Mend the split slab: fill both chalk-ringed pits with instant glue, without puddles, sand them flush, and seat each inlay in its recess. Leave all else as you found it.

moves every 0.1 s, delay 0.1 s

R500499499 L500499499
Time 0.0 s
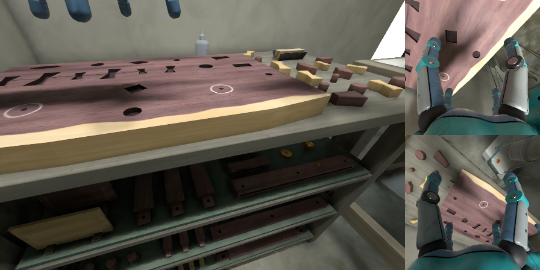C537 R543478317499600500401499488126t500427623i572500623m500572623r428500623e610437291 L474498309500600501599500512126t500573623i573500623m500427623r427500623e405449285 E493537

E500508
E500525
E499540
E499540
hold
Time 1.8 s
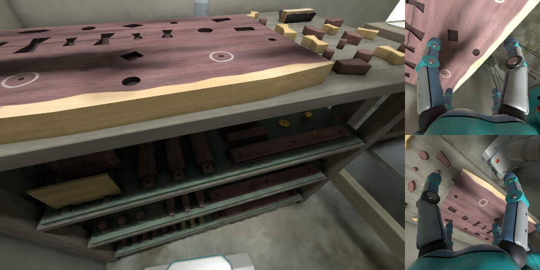C547 R542474320499600500401499488126t500427623i572500623m500572623r428500623e609438294 L474493311500600501599500513126t500573623i573500623m500427623r427500623e405447286 E493547

R500474498e498485501 L500475499e501480498
R500475499e498485501 L499476499e500481498
R500479499e499485501 L500478499e500482499
R500479499e500483500 L500478499e500481499
R500478499e500482500 L500478499e500480499
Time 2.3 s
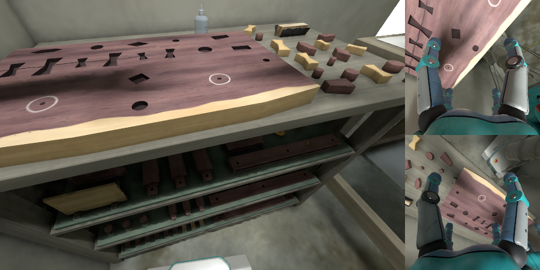C547 R542473320499600500401499488126t500427623i572500623m500572623r428500623e608440295 L474492311500600501599500512126t500573623i573500623m500427623r427500623e405447285 E493547

R500477499e499482500 L500477499e500479499
R500478499e499483500 L500479499e501480499
R500480499e500485500 L500480499e500482499
R500481499e500485500 L500481499e500483499
R500481499e500485500 L500480499e500483499
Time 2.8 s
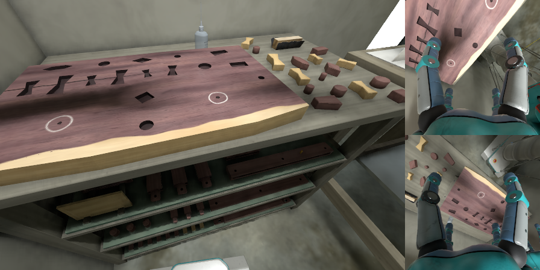C547 R542473320499600500401499488126t500427623i572500623m500572623r428500623e608442295 L474492311500600501599500513126t500573623i573500623m500427623r427500623e406448285 E493547

R500482499e500485500 L500482499e500484500
R500481499e500484501 L501482499e500483500
R500478499e500483501 L501479499e500480500
R500477499e499481501 L500476499e500478499
R500477499e499481500 L500476499e500479499
